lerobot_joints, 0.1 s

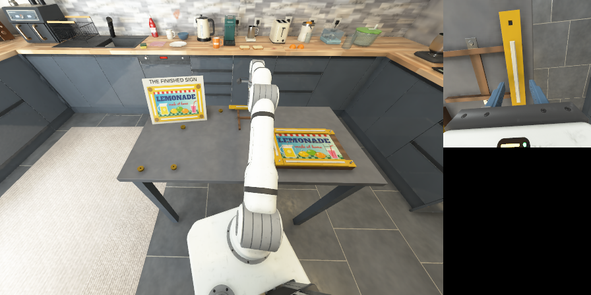R joints 24 60 42 0 78 -95, 729 -304 44, 0 0 -100, 94 -33 0, 52. Torso joints 448. Base. Head -18 50. Camera -3 127 595, 61 -20 -77, -31 -95 0
{"j1.pos": 24.4, "j2.pos": 59.9, "j3.pos": 41.9, "j4.pos": 0.1, "j5.pos": 78.4, "j6.pos": -95.3, "grip.pos": 47, "t1.pos": 447.9, "forward.pos": 0.0, "left.pos": 0.0, "turn_left.pos": 0.0, "pan.pos": -17.8, "tilt.pos": 50.1}

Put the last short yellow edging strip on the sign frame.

{"j1.pos": 24.4, "j2.pos": 60.1, "j3.pos": 43.7, "j4.pos": 0.1, "j5.pos": 76.4, "j6.pos": -95.6, "grip.pos": 47, "t1.pos": 447.9, "forward.pos": 0.0, "left.pos": 0.0, "turn_left.pos": 0.0, "pan.pos": -17.8, "tilt.pos": 50.1}
